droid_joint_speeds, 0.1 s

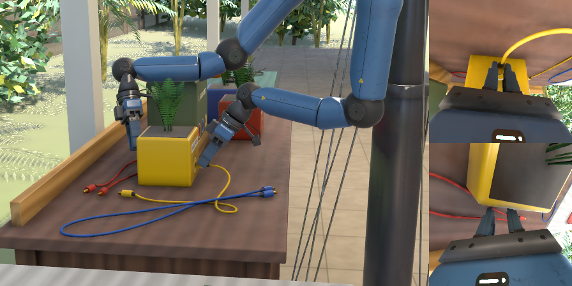R joints 1 35 55 27 -94 -9, 619 -125 913, -7 46 -89, -14 87 46, 29. L joints -46 -3 100 -21 -68 28, 438 -47 875, 56 -10 -82, 33 94 10, 16. Torso joints 760. Base. Camera 738 1532 1361, -20 -94 -26, -98 21 -1

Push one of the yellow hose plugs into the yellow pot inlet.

[-0.03, 0.05, -0.11, -0.05, 0.02, 0.10, 0.68, -0.14, 0.09, -0.12, -0.34, -0.11, 0.10, 1.00, 0.000, 0.000, 0.000, 0.00]
